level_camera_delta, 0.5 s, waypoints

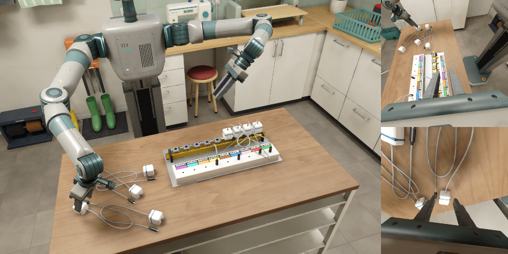R -468 880 672, -40 91 14, -34 0 -94, 57. L 87 680 1098, -62 76 -17, -26 0 97, 29. Base. Camera 949, -3 62 79, 100 5 0

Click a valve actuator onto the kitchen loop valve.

R481541507 L500500500 B500500500
